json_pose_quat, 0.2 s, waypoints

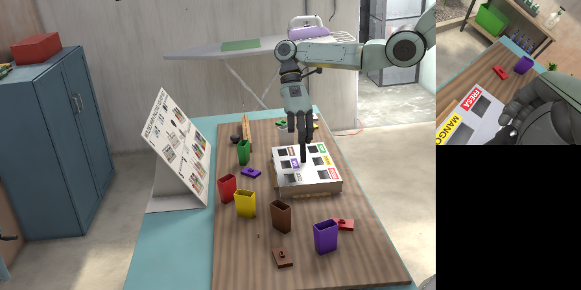R 571 -276 151, 1 0 -100, 19 98 0, 30, tips 19 31 148, 31 80 150, 8 80 150, -13 48 79. Base. Camera 986 843 724, -12 -89 -44, -97 19 -12
{"arm": {"position": [0.571, -0.276, 0.151], "rotation": [0.005, 0.096, 0.995, 0.000], "gripper": 0.030, "thumb": [0.019, 0.031, 0.148], "index": [0.031, 0.080, 0.150], "middle": [0.008, 0.080, 0.150], "ring": [-0.013, 0.048, 0.079]}, "base": [0.000, 0.000, 0.000]}

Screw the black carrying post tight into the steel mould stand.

{"arm": {"position": [0.571, -0.276, 0.152], "rotation": [-0.002, -0.039, 0.999, 0.001]}}
